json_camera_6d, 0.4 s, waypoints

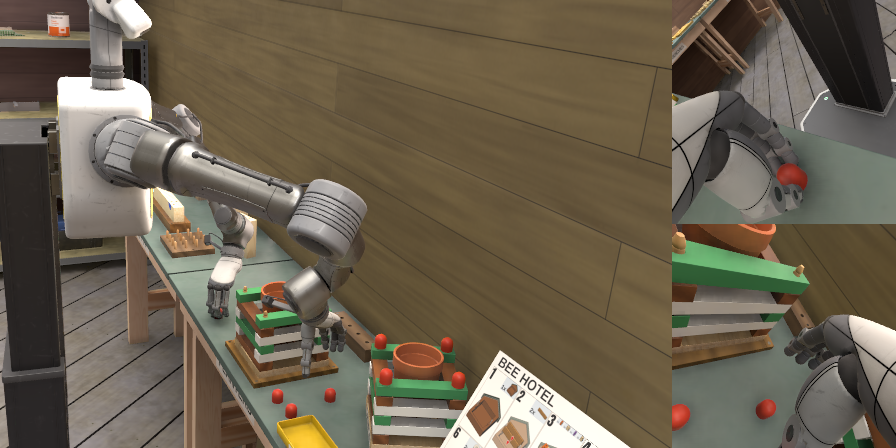R -43 296 1621, -6 94 32, 42 -27 87, 104, tips 8 -15 130, 25 117 132, 7 117 133, -11 118 128. L -324 237 2019, -7 94 33, 18 -31 93, 18, tips 15 -32 134, 25 -66 136, 6 -66 135, -12 -61 132. Camera 926, 7 -94 -33
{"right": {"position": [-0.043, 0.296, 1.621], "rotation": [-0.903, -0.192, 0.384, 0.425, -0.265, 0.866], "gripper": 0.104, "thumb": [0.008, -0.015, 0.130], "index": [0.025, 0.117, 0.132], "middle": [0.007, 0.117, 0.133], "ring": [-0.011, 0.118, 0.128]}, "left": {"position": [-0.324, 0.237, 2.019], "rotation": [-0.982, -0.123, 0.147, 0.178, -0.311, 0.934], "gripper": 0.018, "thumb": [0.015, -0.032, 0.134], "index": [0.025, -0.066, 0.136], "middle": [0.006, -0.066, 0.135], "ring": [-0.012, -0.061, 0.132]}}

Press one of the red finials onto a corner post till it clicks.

{"right": {"position": [-0.043, 0.296, 1.621], "rotation": [-0.903, -0.193, 0.384, 0.425, -0.265, 0.866], "gripper": 0.104, "thumb": [0.008, -0.015, 0.130], "index": [0.025, 0.117, 0.132], "middle": [0.007, 0.117, 0.133], "ring": [-0.011, 0.118, 0.128]}, "left": {"position": [-0.324, 0.235, 2.019], "rotation": [-0.982, -0.123, 0.147, 0.178, -0.311, 0.934], "gripper": 0.003, "thumb": [0.016, -0.044, 0.131], "index": [0.024, -0.058, 0.132], "middle": [0.006, -0.061, 0.133], "ring": [-0.012, -0.060, 0.132]}}
